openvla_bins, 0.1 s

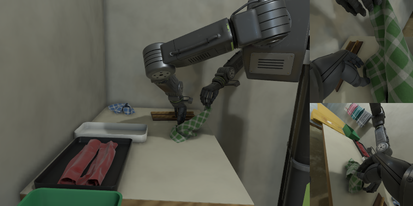R 253 8 1058, -25 97 3, -70 -16 -69, 0, tips 13 38 102, 19 47 105, 4 46 104, -11 42 103, -24 44 92. L 127 88 1098, -5 97 24, -43 20 -88, 39, tips 13 -13 104, 17 -65 105, 3 -66 105, -11 -66 102, -23 -68 92. Base. Camera 373, 2 -97 -24

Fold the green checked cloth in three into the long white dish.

128 128 128 128 128 128 0 128 128 128 128 128 128 128 128 128 128 128 128 128 128 128 128 131 129 128 128 128 124 128 128 128 128 128 128 128 128 128 128 128 128 128 128 128 128 128 128
